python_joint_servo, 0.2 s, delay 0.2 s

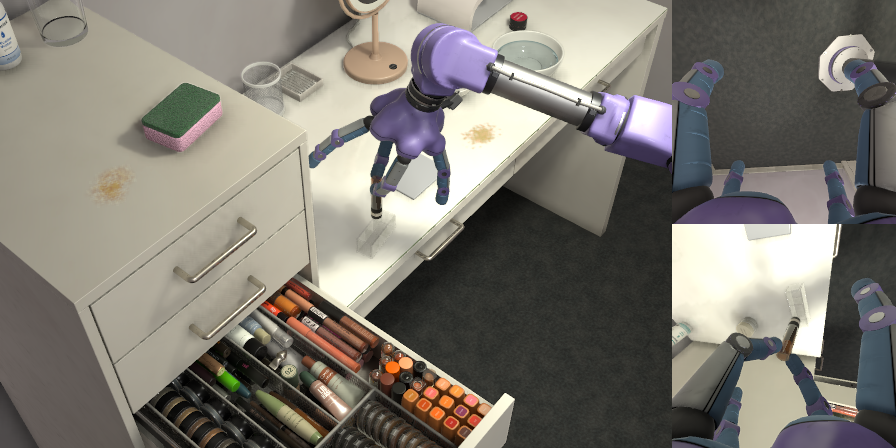R joints 39 35 65 65 -103 -71, 730 -585 102, 38 0 -93, 1 100 0, 15, tips 0 -17 179, 118 0 176, -1 18 179, -115 0 177. L joints -5 133 120 -75 77 -87, 444 406 314, 0 0 -100, 0 -100 0, 195, tips 0 110 179, 110 0 179, 0 -110 179, -110 0 179. Camera 742 462 1099, 4 -69 -73, -100 -2 -4
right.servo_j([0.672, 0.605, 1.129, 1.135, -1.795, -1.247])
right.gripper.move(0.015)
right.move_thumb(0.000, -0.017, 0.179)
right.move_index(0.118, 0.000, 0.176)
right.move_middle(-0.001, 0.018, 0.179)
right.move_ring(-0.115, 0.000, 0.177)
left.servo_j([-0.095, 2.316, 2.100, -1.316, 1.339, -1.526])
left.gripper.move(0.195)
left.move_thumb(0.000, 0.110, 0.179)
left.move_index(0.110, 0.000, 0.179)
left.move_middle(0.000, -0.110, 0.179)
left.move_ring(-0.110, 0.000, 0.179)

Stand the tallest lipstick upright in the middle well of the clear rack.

right.servo_j([0.669, 0.593, 1.083, 1.100, -1.735, -1.295])
right.gripper.move(0.000)
right.move_thumb(0.000, -0.009, 0.174)
right.move_index(0.116, 0.000, 0.177)
right.move_middle(-0.001, 0.007, 0.173)
